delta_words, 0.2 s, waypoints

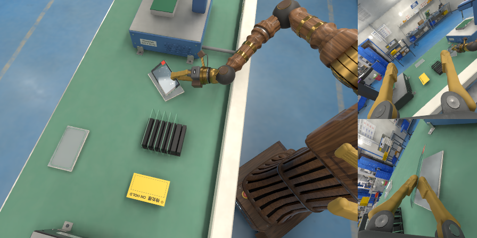R -18 709 526, -90 36 24, 41 88 23, 0. L 252 329 56, -83 7 56, 55 33 77, 100. Camera 769, 0 91 42, 100 0 0

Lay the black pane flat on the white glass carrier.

R down 5 tipaway 0 close 1 L right 0 tipaway 0
